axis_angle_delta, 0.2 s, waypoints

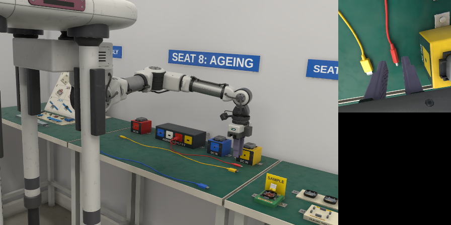R 723 -292 55, 0 -2 -100, 100 1 0, 23. Base. Camera -433 -840 466, 77 60 -21, 62 -78 5

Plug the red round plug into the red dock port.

position: 0.0 0.0 -2.8; rotation: -0.27 -0.96 0.03 0.1
base: 0.0 0.0 0.0
